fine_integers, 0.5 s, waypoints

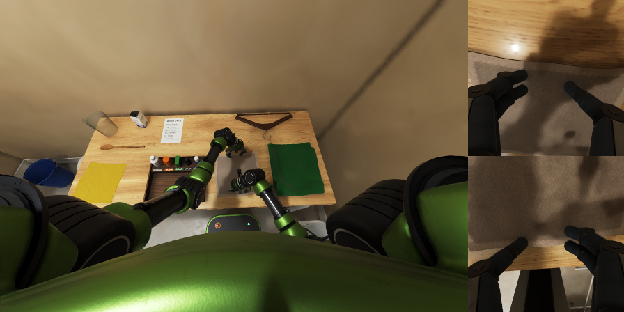R 312 -46 43, 0 -4 -100, 4 -100 4, 50, tips 0 -34 145, 12 33 146, -12 33 146. L 543 -32 41, -1 3 -100, 4 -100 -3, 49, tips 0 34 145, 12 -33 146, -12 -32 146. Base. Camera 95 -5 942, 44 -2 -90, -4 -100 0
31201,-4581,4296,31020,579,2,4967,0,-3387,14518,1151,3288,14645,-1152,3291,14639,54279,-3182,4062,-31071,-609,83,4922,0,3366,14510,1152,-3288,14633,-1151,-3244,14642,0,0,0

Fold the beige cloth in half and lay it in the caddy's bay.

31065,-4311,2509,31033,778,14,5011,0,-3411,14521,1152,3333,14642,-1152,3307,14635,54105,-2629,2516,-31066,-754,71,4891,0,3261,14461,1152,-3299,14626,-1151,-3292,14592,-9,71,-8
